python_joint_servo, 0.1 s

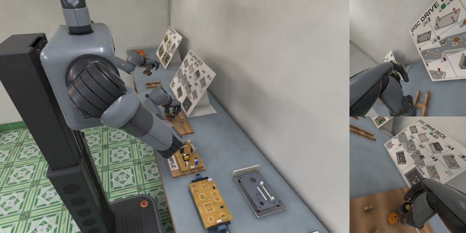R joints 37 1 -86 83 -2 -64 69, 384 243 46, 5 4 -100, 83 56 6, 34, tips 17 22 124, 26 72 125, 6 72 125, -13 40 67. L joints -55 68 12 111 -12 -36 97, 360 620 150, 20 28 -94, -74 -59 -33, 20, tips 17 -21 108, 26 -71 109, 6 -44 74, -13 -40 66. Torso joints 770. Base. Camera 132 -642 714, 23 77 -60, 96 -29 0
right.servo_j([0.643, 0.012, -1.494, 1.453, -0.039, -1.123, 1.210])
right.gripper.move(0.034)
right.move_thumb(0.017, 0.022, 0.124)
right.move_index(0.026, 0.072, 0.125)
right.move_middle(0.006, 0.072, 0.125)
right.move_ring(-0.013, 0.040, 0.067)
left.servo_j([-0.963, 1.185, 0.208, 1.946, -0.211, -0.634, 1.688])
left.gripper.move(0.020)
left.move_thumb(0.017, -0.021, 0.108)
left.move_index(0.026, -0.071, 0.109)
left.move_middle(0.006, -0.044, 0.074)
left.move_ring(-0.013, -0.040, 0.066)
torso.move(0.770)
base.move(0.000, 0.000, 0.000)

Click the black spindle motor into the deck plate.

right.servo_j([0.642, 0.013, -1.495, 1.454, -0.041, -1.123, 1.211])
right.gripper.move(0.030)
right.move_thumb(0.017, 0.026, 0.124)
right.move_index(0.026, 0.070, 0.125)
right.move_middle(0.006, 0.069, 0.125)
right.move_ring(-0.013, 0.041, 0.066)
left.servo_j([-0.963, 1.185, 0.208, 1.945, -0.212, -0.632, 1.688])
left.move_thumb(0.017, -0.022, 0.108)
left.move_middle(0.006, -0.044, 0.075)
left.move_ring(-0.013, -0.041, 0.066)
